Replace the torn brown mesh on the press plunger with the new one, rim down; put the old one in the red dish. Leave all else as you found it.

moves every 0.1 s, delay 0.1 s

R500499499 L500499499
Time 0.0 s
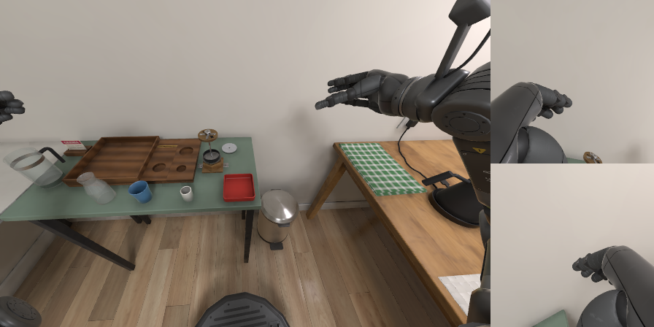C545 R550538345424545548552496585096t515488623i521606624m504606625r487607622l472604602e626571278 L411536303586529541529538412096t515512623i521394624m504394625r487393622l472396602e391607247

B505498502
B517493508
B531488515
B538485519
B536485518
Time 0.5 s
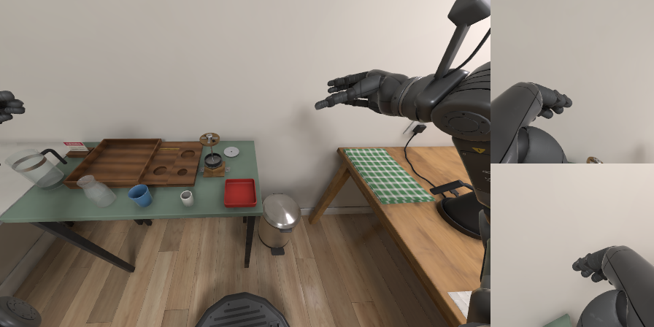C545 R550538346425545548552496585096t515488623i521606624m504606625r487607622l472604602e626572279 L411536303586530542529538412096t515512623i521394624m504394625r487393622l472396602e392607248

B525490512
R500496494
hold
hold
hold
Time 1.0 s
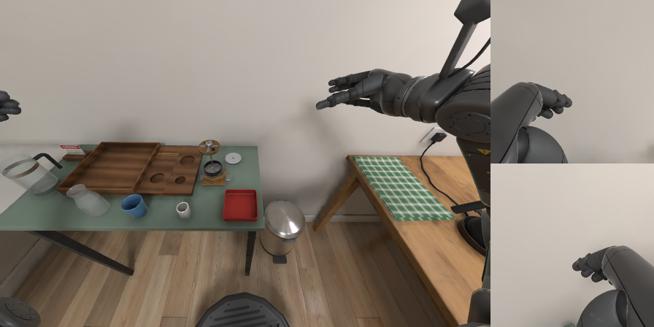C545 R550537344424544548552495585096t515488623i521606624m504606625r487607622l472604602e627571279 L411535302586529542529539413096t515512623i521394624m504394625r487393622l472396602e392607248

hold
hold
hold
hold
hold
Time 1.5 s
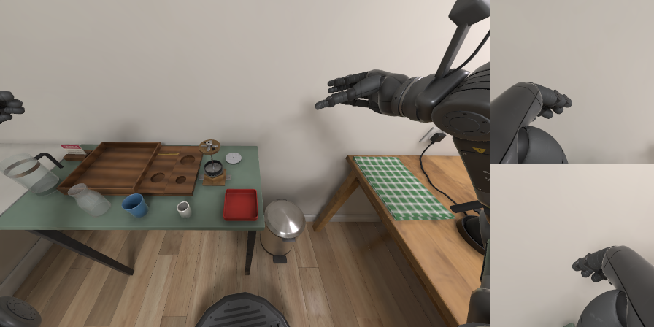C545 R550538345424545548552496585096t515488623i521606624m504606625r487607622l472604602e626571278 L411536302586529541529538412096t515512623i521394624m504394625r487393622l472396602e391607247

hold
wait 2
Li501500500m501500500r500516501l500505502
Li502500500r500543492l502529507
Lm502500500r502562465l506558491
Li502500500r503549448l507559463
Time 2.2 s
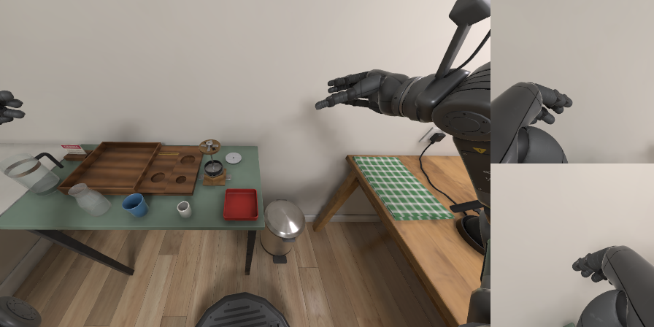C545 R550538345424545548552496585096t515488623i521606624m504606625r487607622l472604602e626571278 L411536302586529541529538412096t515512623i522395624m505394625r487424619l473414608e391607247

Ll505534455
Lr501504480l501508466
Lr500500495l500500489
Lr500499495l501500495
Ri499500500m500496500 Ll500499498
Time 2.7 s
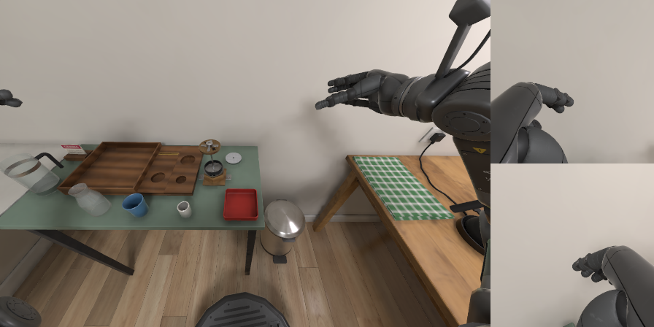C545 R550538345424545548552496585096t515488623i521606624m504606625r487607622l472604602e626571278 L411536302586529541529538412096t515512623i524395624m506394625r490460570l479462562e391607247

Ri497500500m500476497r500484501l500495502 Ll500500499
Ri496500500m501449480r500456492l502471507 Ll500499499
Ri495500500m502445456r502438465l506442491
Rm502465456r503452448l507441463
Rm501487473r503478457l505466455
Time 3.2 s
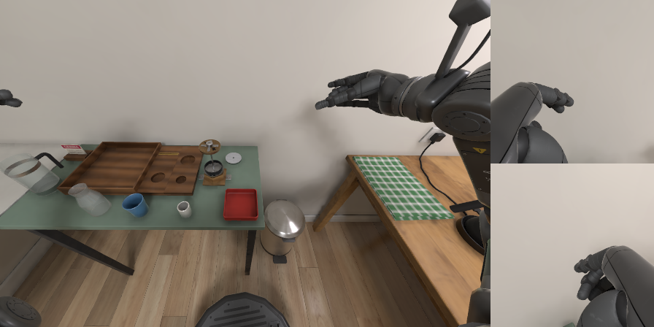C545 R550538345424545548552496585074t515488623i516605624m505549594r488550601l475558604e626571278 L411536302586529541529538412096t515512623i524395624m506394625r490460566l479461560e391607247

Rl501493468
Rm500499495r500500495l500501489
Rr500500496l501500495
Rl500500497
Rr500500498l500500498
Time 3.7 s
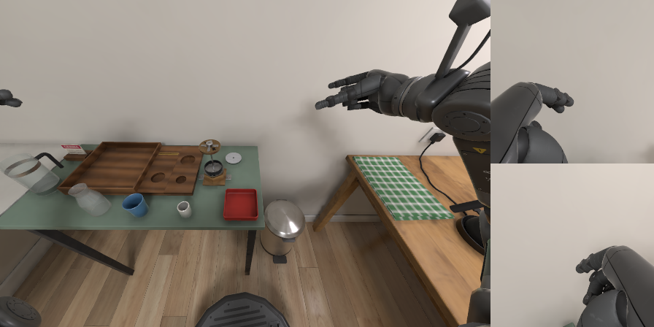C545 R550538345424545548552496585072t515488623i515605624m506544575r490540568l479539561e626571278 L411536302586529541529538412096t515512623i524395624m506394625r490460566l479461559e391607247

Rr500500499l500500499
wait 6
R499500499499499501500
R496502498497498502500
R493505496495497504500
R491508495493496506500e501500498
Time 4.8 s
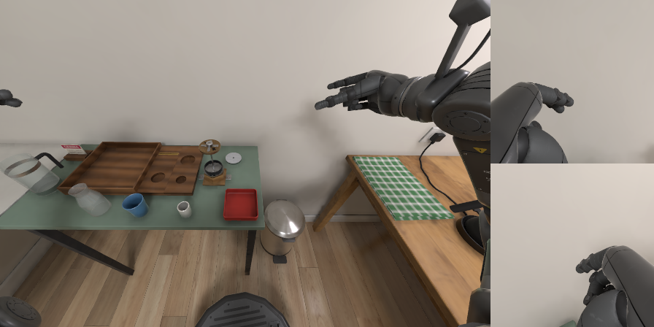C545 R549539344423544545550499586072t515488623i515605624m506544574r490540566l479539560e626572278 L411536302586529541529538412096t515512623i524395624m506394625r490460566l479461559e391607247

R488510493491495507500e502499497
R486511491489494509500e502499497
R483510488487492511500e501501498
R481511486484491513500e501501499
R479509484482491515500e501501499
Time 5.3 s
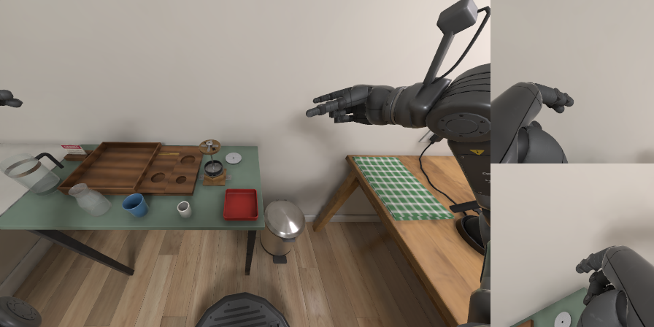C545 R541544339412538529539523589072t515488623i515605624m506544574r490540566l479539560e627572277 L411536303586529541529538412096t515512623i524395624m506394625r490460566l479461559e391607247

R476507481480490518500e500501499
R474501479479490521500e500501499
R473495477476490524500e499500501
R472487475473489527500e499500502
R472479475470489530500e497499504
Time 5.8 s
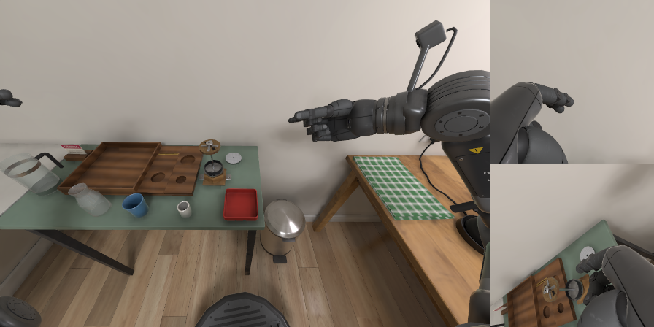C545 R528544328401510503509565576072t515488623i515605624m506544574r490540566l479539560e627572278 L411536302586529541529538412096t515512623i524395624m506394625r490460566l479461559e391607247

R473471476466490533500e497499505
R477463479462490535500e496499507
R482457484458490536500e495499508
R488453491455490536500e495498508
R494452499451490536500e494497509
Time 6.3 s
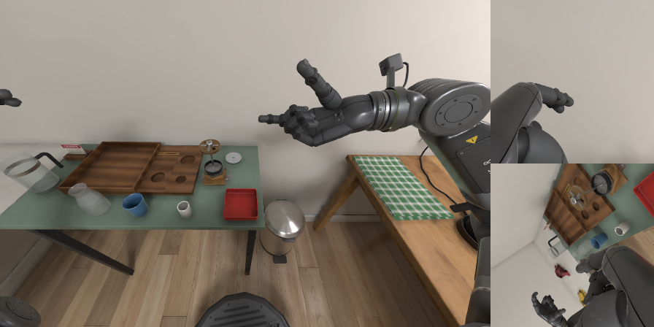C545 R516525318413451500452586520072t515488623i515605624m506544574r490540566l479539560e625571281 L411536302586529541529538412096t515512623i524395624m506394625r490460566l479461559e391607247

R499454508447490535500e495498509
R502460517444490534500e494498510
R504467525442489532500e494497510
R506476532440489531500e493497510
R506486537440489529500e493497509
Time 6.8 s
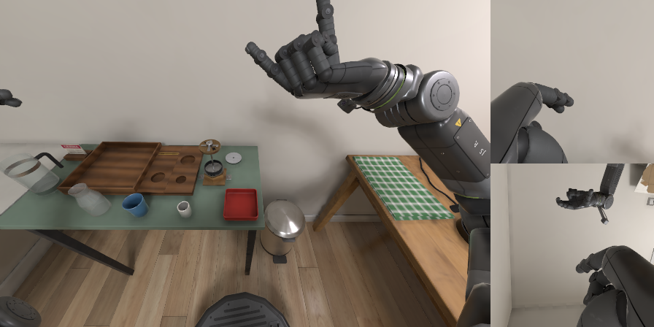C545 R518504327446433551419525447072t515488623i515605624m506544574r490540566l479539560e622569285 L411536302586529541529538412096t515512623i524395624m506394625r490460566l479461559e391607247

R504497540440490527500
R502508541439491526500
R500518540440492524500
R497527537440493523500
R495534531442495521500
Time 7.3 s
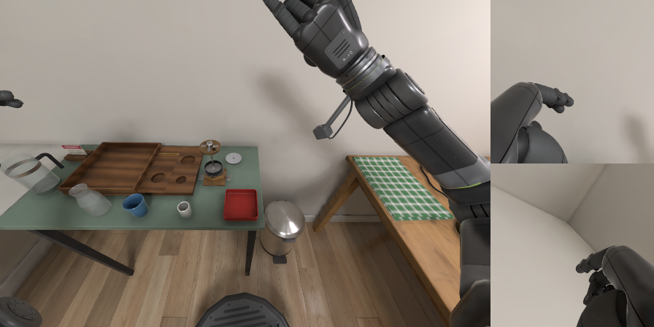C545 R519510350453491588438432460072t515488623i515605624m506544574r490540566l479539560e619567290 L411536303586529541529538412096t515512623i524395624m506394625r490460566l479461559e392607247

R493540525443497519500
R492543518446498516500e494492508
R492545511448500514500e495490507
R493545505450502512500e496490506
R493543498454503510500e497492505
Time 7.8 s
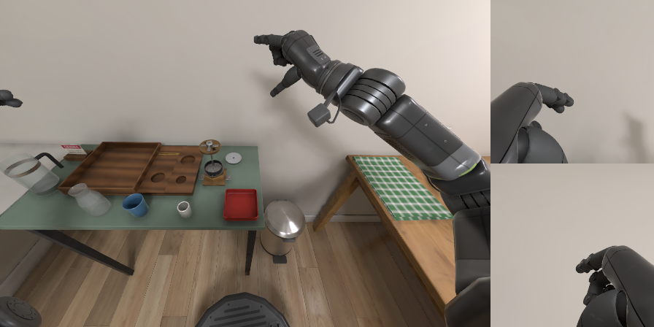C545 R514534359443554562464416540072t515488623i515605624m506544574r490540566l479539560e616563294 L411536302586529541529538412096t515512623i524395624m506394625r490460566l479461559e392607247

R494542493457504508500e496493505
R495539489461505505500e496494505
R497534487465505503500e495493505
R498530485468505502500e497494504
R499525485472504501500e496494504
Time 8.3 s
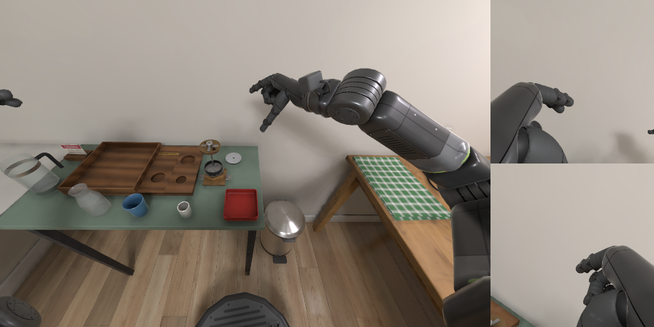C545 R512555353438576519477460589072t515488623i515605624m506544574r490540566l479539560e614560296 L411536302586529541529538412096t515512623i524395624m506394625r490460566l479461559e392607247

R500522485476504500500e497495503
R501516487480504499500e497496503
R501513488484503499500e497497503
R501509490488502499500e498497502
R501506493493501499500
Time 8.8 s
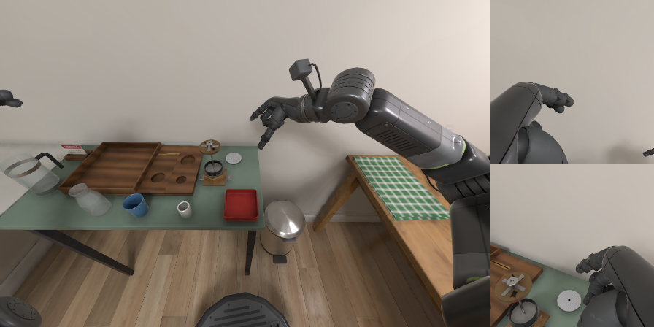C545 R511565346439579494484495599072t515488623i515605624m506544574r490540566l479539560e613559297 L411536302586529541529538412096t515512623i524395624m506394625r490460566l479461559e391607247

R501502496497501499500
hold
hold
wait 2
R500498499
R501497498
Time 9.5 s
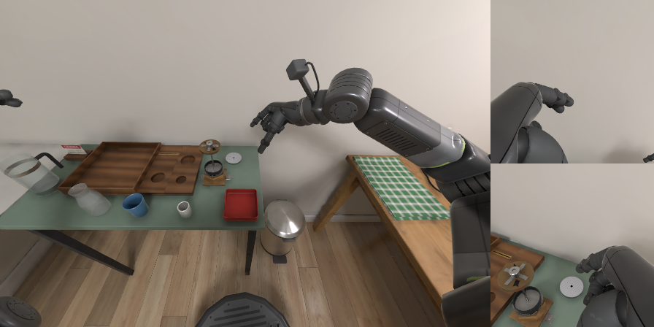C545 R511567345440579491485500599072t515488623i515605624m506544574r490540566l479539560e613558297 L411536302586529541529538412096t515512623i524395624m506394625r490460566l479461559e392607247

hold
hold
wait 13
R500502505t500502501i500493502 L505501503501502503500t500498501i500505501m500502500
R500506512t500505502 L510504507501505506500t500493501i500511501m500508500
R501513523 L518507514502508510500t500489501i500514501m500512500
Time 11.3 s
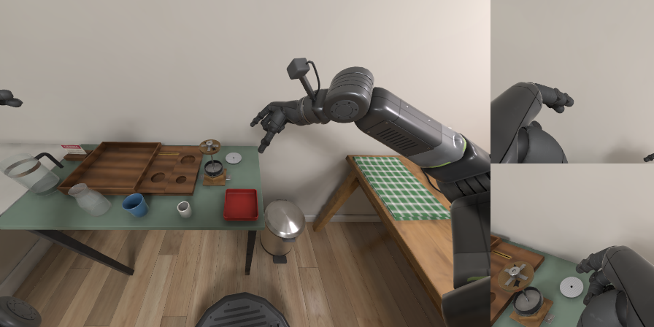C545 R511567346440579491485500599069t515489623i515602625m506544574r490540566l479539560e613559298 L413536303586531540527539412096t515511623i524398625m506395625r490460566l479461559e392607248

R502517531t500505501 L524509520502510513500t500488501i500512500m500512500
R501520535i500497501 L528511523503512515500t500488500i500511500m500512500
R501518533500500501500t500509502i500491502m500500498r500501498l500500498 L528511523503513516500t500488500i500511500m500512500
R501514524t500501500i500499500m501500500r500501500l500500499 L529511523503513516500t500488500i500511500m500512500
R501508515500500500500t500507501i500494501m500500499r500500499l500500499 L529511522503513516500t500488500i500511500m500512500e504488522
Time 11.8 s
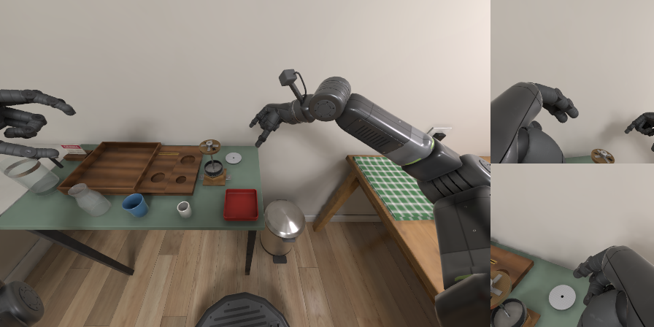C545 R512576361439579490484500599056t515498625i515594627m506544573r490540565l479539559e608564301 L425543313583551525498546411061t515493624i524418626m506414625r490460566l479461559e392602255

R501504506t500512501i500489501m500500497r500500497l500501498 L529511522503512516500t500489500i500505500m500511500e506488524
Rt500516501i500485501l501500497 L529511522503512516500t500491500i500505500m500505500
Rt500493498i500508498m500500502r500500502l500500501 L529511522503512516500t500497500m500504500
Rt500487498m500500503r500500502l500500502 L529510522503512516500t500501500i500501500m500501500
Rl500500502 L529511522503512516500t500495499i500504499m500505499r500500499
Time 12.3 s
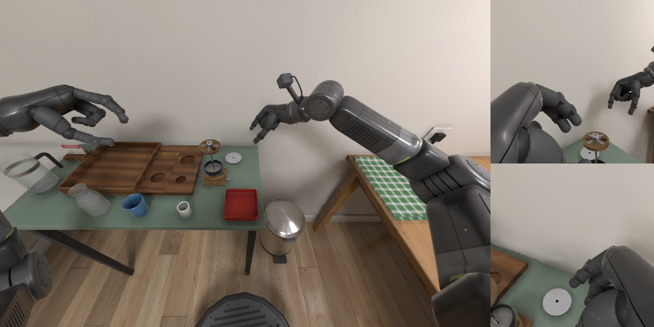C545 R512578364439579490484501599047t515505626i515589627m506544573r491540564l479539558e607564301 L439550325569572510465545417038t515480625i524427626m506426625r490460566l479461559e395595267

R500498499i500505499r499500501l500500501 L530511522503513516500t500498500i500501500m500501500r499500500
L530512522504513516500t500495499i500503499m500502499r500500499
Rr500500501 L529512522504512516500t500501500i500498500m500499500r500500501
L529512522503512516500
L530512521503512516500
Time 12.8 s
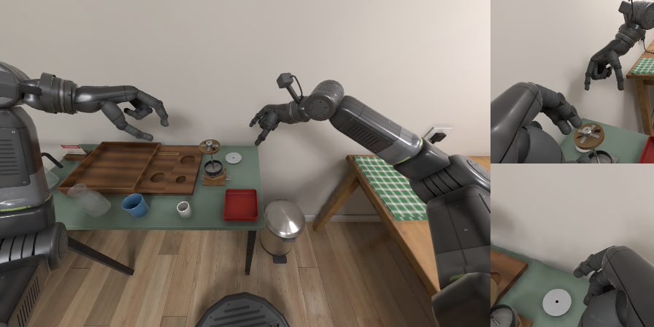C545 R512577364439579490485500599061t515495624i515598625m506544574r490540566l478539559e607564301 L453557336547588501436534431033t515477624i524429625m506429625r490460566l479461559e402585280

L529513521503512515500
L529515521504513516500
L529516520504513516500
L528516519503512516500
L525518518503512515500
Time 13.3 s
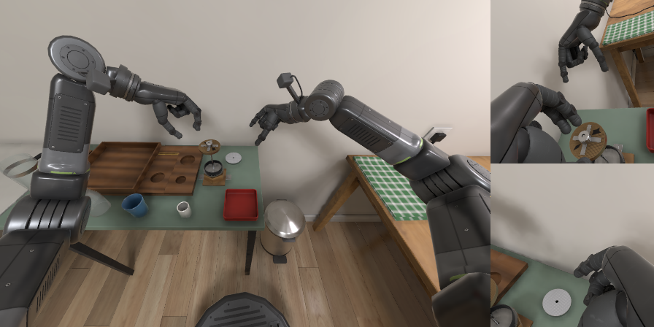C545 R512577364439579490485500599061t515495624i515598625m506544574r490540566l478539559e607564301 L467566347520598498415516450035t515478624i524427625m506428625r490460566l479461559e414576291

L522519515503511514500
L515516510503508511500
L508511505502505507500
L503506501501503503500
hold
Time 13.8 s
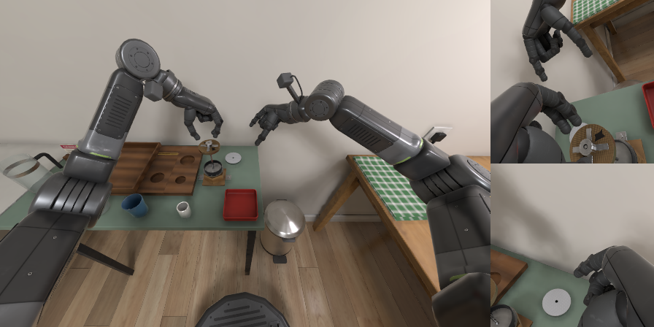C545 R512577364439579490485500599061t515495624i515598625m506544574r490540566l478539559e607564301 L474574354500600499407500463035t515478624i524427625m506428625r490460566l479461559e421572295

hold
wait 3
L499498498
R498499499 L498497498
hold
hold
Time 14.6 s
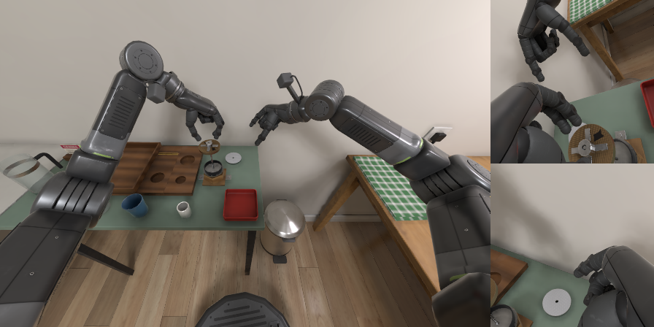C545 R511577364439579490484500599061t515495624i515598625m506544574r490540566l478539559e607564301 L474574354500600499407500464035t515478624i524427625m506428625r490460566l479461559e421572295

hold
L500504500501502500500t500498500i500502500m500501500
L499510501501504500500t500497500i500501500r500500499
L499515502500505500500t501489498i499505499m500505499r500500497l500500498
L499515502500505500500t500499500i500501500m501500500r500500499l500501500
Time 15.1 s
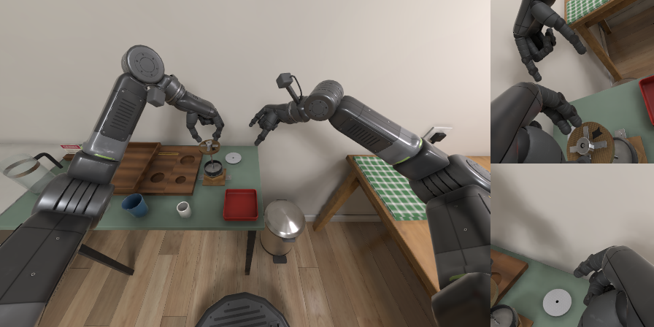C545 R511577364439579490485500599061t515495624i515598625m506544574r490540566l478539559e607564301 L474577354500600500405500468030t515475624i524429625m506430625r490460565l479461559e421573294

L499512500500504500500t500492498i500504499m500504499r500500499l500500499
L499507499t499505501i500499501m500498501r500500502l500500501
Lm500499501
Li500498501
Lt500499501i500502500m500502500
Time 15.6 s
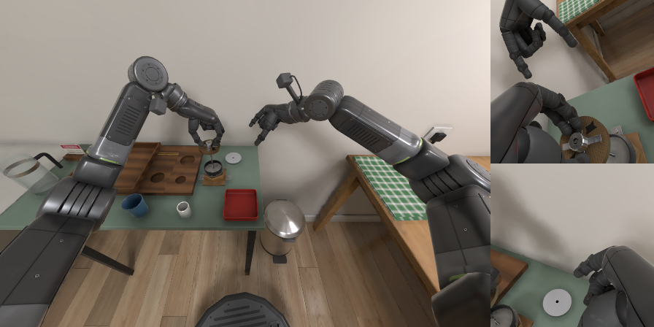C545 R511577364439579490484500599061t515495624i515598625m506544574r490540566l478539559e607564301 L474581355500600500404500471030t515476624i523430625m506430625r490460566l478461559e421575294

Lt500492500i500508500m500508500
Lt500494500i500507500m500506500
Lt501491498i500505499m500504499r500500499l501500499
Lt500499500i500502500m500502500r500500499l501500500
Lt500498500i500505500m500505500r500499500
Lt500504500i500499500m500504500
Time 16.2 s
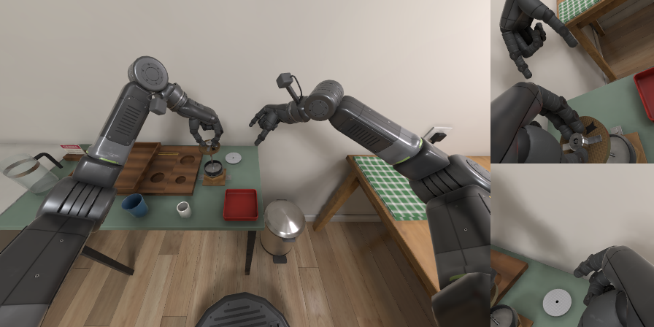C545 R511577364439579490485500599061t515495624i515598625m506544574r490540566l478539559e607564301 L474581355500600500404500471016t515468624i524437625m506437625r490460566l479461559e421575294

Lt500496499i500502499m500501499
Lt502483495i499506498m500505497r500500498l500500498
Lt502476492i498511497m499508496r500500497
L499499499500498500500t502483494i499509497m499508497l501500497
L499499498500485500500t502481493i498511496m499509496r500500497
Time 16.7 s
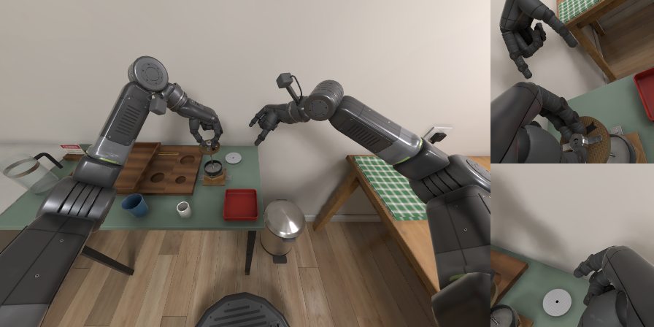C545 R511577364439579490485500599061t515495624i515598625m506544574r490540566l478539559e607564301 L474581355500600500404500471012t515466623i524439625m506438625r490459564l479461557e421575294

L500499498501472500500m500510496r500500497l501500498
L500499498501464500500t502479492i498512496m500511495l500500498
L499499499500462500500r500500497l500500498
L500499499500462499500t504478492i498512496l500500498
L500499499500463500500t504475490i497513495m500513495r500500497l500499498
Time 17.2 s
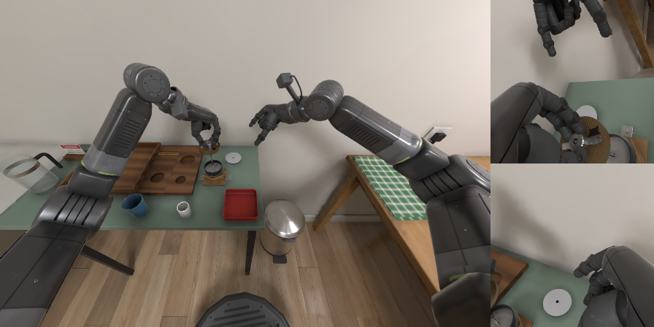C545 R511577364439579490484500599061t515495624i515598625m506544574r490540566l478539559e607564301 L474581355500600500432500427012t514466623i524440625m506439625r490460560l479461554e417580291

L500499499500463500500t505472488i497515495m499514494l500499498
L500499499500465500500t503478491i498512496m499511495
L500499499500477500500t501492498i500504499m500504499r500500501l500501500
L500499499500491500500t500501500i500499500m501499500l500501501
Lt500501500i500498500m501498500
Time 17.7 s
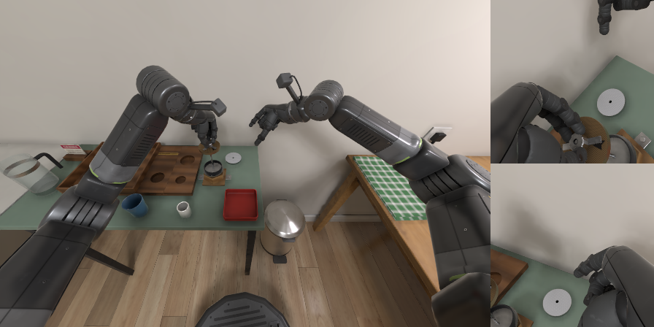C545 R511578364439579490484500599061t515495624i515598625m506544574r490540566l478539559e606564301 L474581355500600500478500402013t514467624i524440625m506439625r491460558l479460552e420580292

L500499499501500500500t500501500i500498500m500498500
L501499500t500502500i500498500m500498500
L502498501502500500500t500506500i500494500m500494500r500500501l501500501
L502497502502500499500t501513500i500489500m500489500r500500503l500500503
L503497503503500499500t501519500i500485500m500486500r500500504
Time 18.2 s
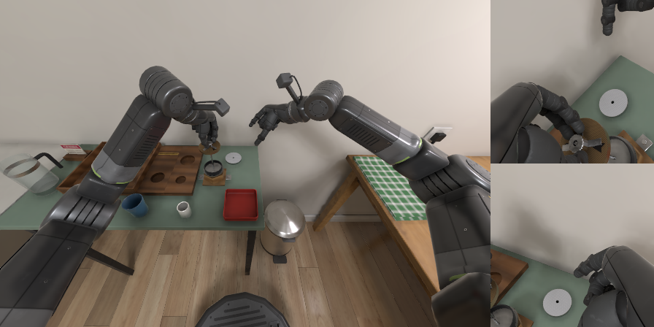C545 R511577364439579490484500599061t515495624i515598625m506544574r490540566l478539559e607564301 L475581355500600502479502402023t514473624i524434625m506433625r491460560l479461554e421581292

L503497503503500499500t501513500r500500504
L504498502503500500500t500505500r499499503l500500502
L502501501r500500502
L501504500r500500502l500500502
L499503499
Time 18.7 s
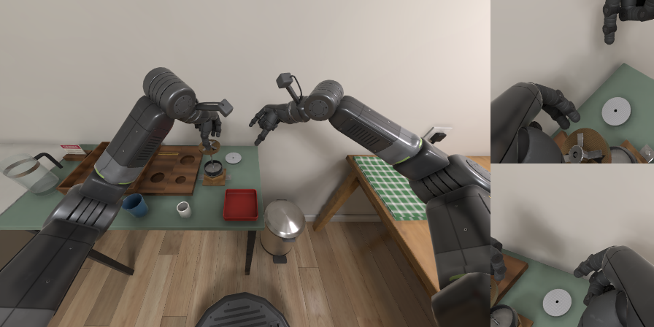C545 R511577364439579490484500599061t515495624i515598625m506544574r490540566l478539559e607564301 L477581357501600506479506402050t515486624i524421625m506421625r490459565l478461557e421581292

Ll500500502
hold
Ll501500501
L499500499
L505500503500502499500
L515499509501504499500e503487505
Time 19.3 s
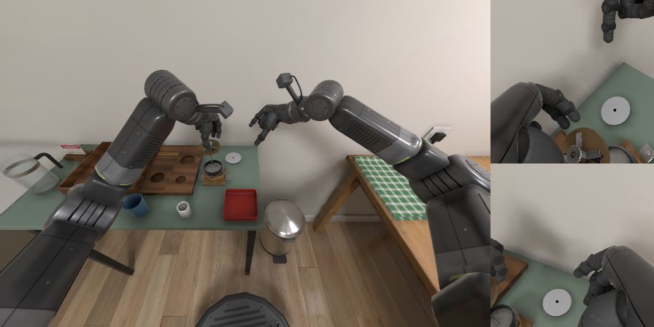C545 R511577364439579490485500599061t515495624i515598625m506544574r490540566l478539559e607564301 L478582358501600505478506403050t515486624i524421625m506421625r490460566l479461559e422581292

L517499517501506500500e500477508
L508499524501506500500t501499501e500478507
L494499524500506499500
L481499518501506499500t500495500
L474500506501507500500t499495500
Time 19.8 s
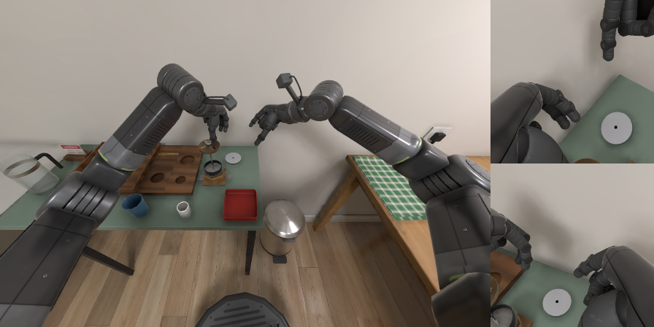C545 R511578364439579490485500599061t515495624i515598625m506544574r490540566l478539559e606564301 L479581368502600505468505405052t518488625i524421625m506421625r490460566l479461559e421573295

L473500491501507500500t497495499
R499498498 L481500479501506500500
L493499470501506500500t496501500
L509499472500507500500t497504500
L522499479500507500500t499506501
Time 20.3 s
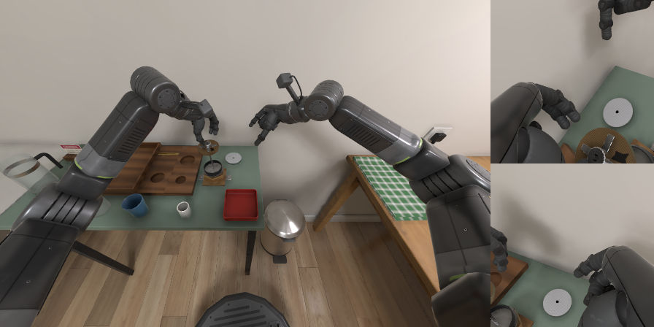C545 R511577364439579490485500599061t515495624i515598625m506544574r490540566l478539559e607564301 L474581359502600506458506410045t513481624i524421625m506421625r490460566l479461559e413577290

L528499493500507500500t501506500
L528499507499506500500
L519500519499506499500t504502500
L505500525500506499500
L490500523501506500500t503497501
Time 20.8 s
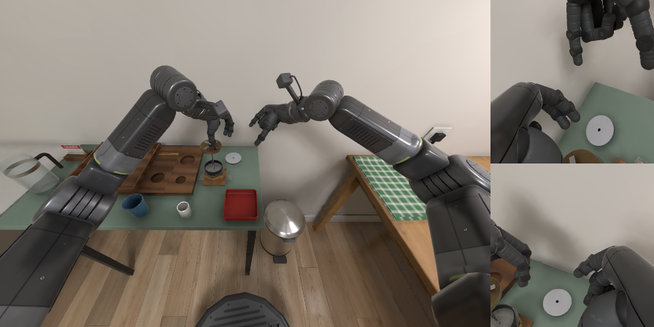C545 R511577364439579490485500599061t515495624i515598625m506544574r490540566l478539559e606564301 L484581363503600504447505415056t517492624i524421625m506421625r490460566l479461559e421575295

L477500516501506500500t500493500
L472500503501506500500t497494500
L472500488501506499500t495496500
L481499476501507499500t495501500
L495499470501507500500t496503500
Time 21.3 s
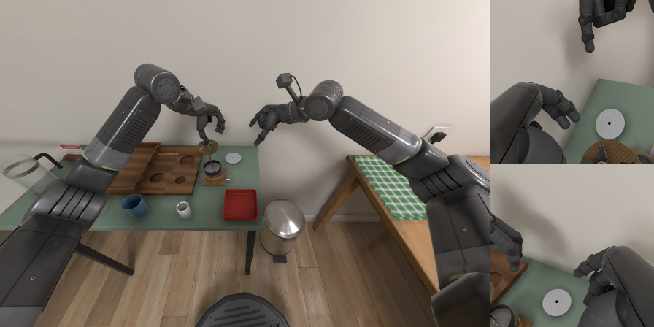C545 R511578364439579490484500599061t515495624i515598625m506544574r490540566l478539559e607564301 L474581363504600505438506421044t515480624i524421625m506421625r490460566l479461559e415576291

L511499473500506500500t498506500
L524499481500506500500t500506500
L528499496500506500500
L526499510500507500500t503502501
L515500521500506500500t504500501
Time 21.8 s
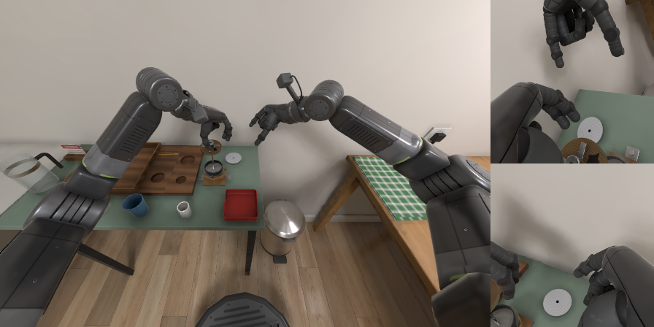C545 R511577364439579490485500599061t515495624i515598625m506544574r490540566l478539559e607564301 L484581357504600505430506429053t512489624i524421625m506421625r490460566l479461559e418576293

L502501526500506500500t504498501
L488501523500506500500t502494500
L476501515501506499500t497491500
L470500501501506499500t494494499
L472500485501506499500t494498499
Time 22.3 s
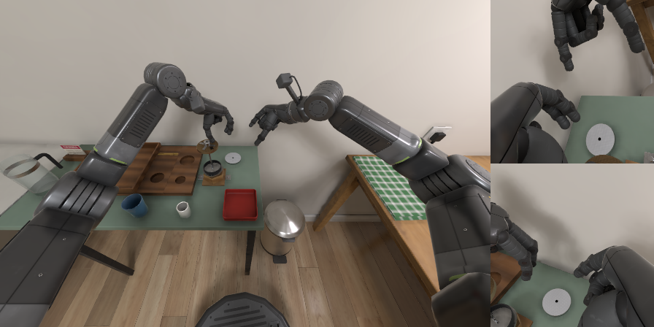C545 R511578364439579490485501599061t515495624i515598625m506544574r490540566l478539559e606564301 L479581365505600503423506437046t517482625i524421625m506421625r490460566l479461559e420573294

L484499474501507500500t496502499e479507489
L500499469500507500500t497505500
L515498474500507500500t499506501
L526499485500506500500t501505501
L528500500499506500500t502504501
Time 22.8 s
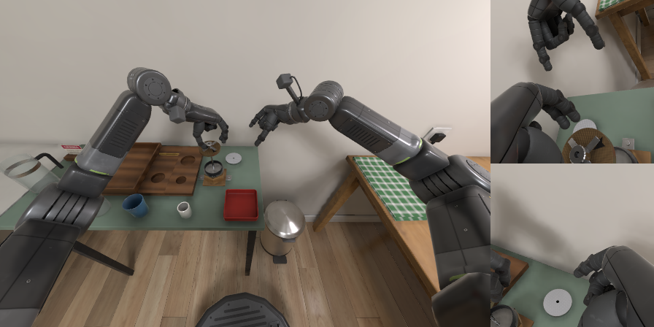C545 R511578364439579490485500599061t515495624i515598625m506544574r490540566l478539559e607564301 L481581354505600504416506446050t511486624i524421625m506421625r490460566l479461559e416576292

L525500513499506500500t503501500
L513501522500506500500t504499500
L499501526501506499500t503496500
L484501522501506499500t499492500
L473500512501507499500t495494500
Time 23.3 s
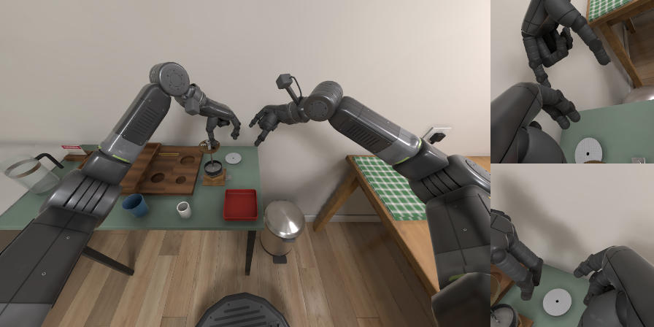C545 R511578364439579490485500599061t515495624i515598625m506544574r490540566l478539559e606564301 L485581363505600502410506456049t520485624i524421625m506421625r490460566l479461559e424571296

L470499496501507500500t494498500
L475499481501506500500t496501500
L489499473500506500500t497504500
L504499472500506500500t499505500
L512499478500505500500t501505500
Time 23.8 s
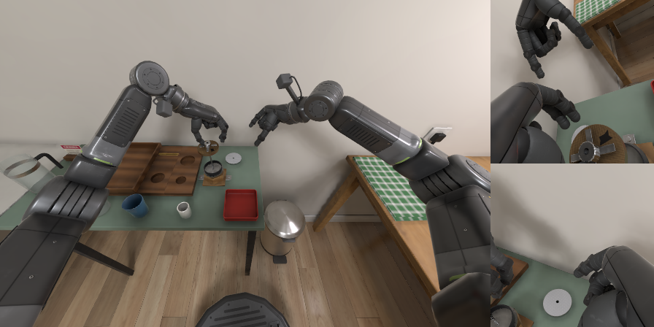C545 R511578364439579490484500599061t515495624i515598625m506544574r490540566l478539559e607564301 L478581355506600503406506466047t511483624i524421625m506421625r490460566l479461559e417574293

L508500488
Lt504502500
L500500499t505501501
Lt505500501
Lt505500501
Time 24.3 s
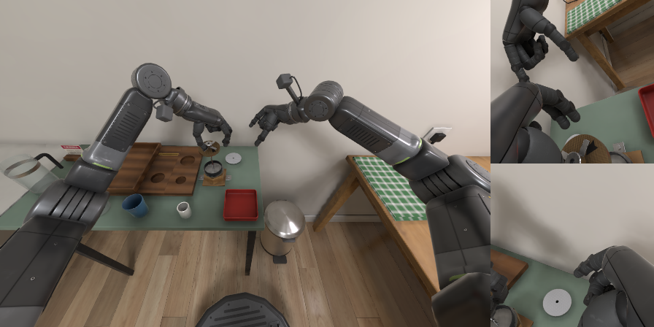C545 R511578364439579490485500599061t515495624i515598625m506544574r490540566l478539559e607564301 L480581353505600503405506468051t513487624i524421625m506421625r490460566l479461559e417575292

Lt505500500
Lt505500500
hold
hold
Lt503500501
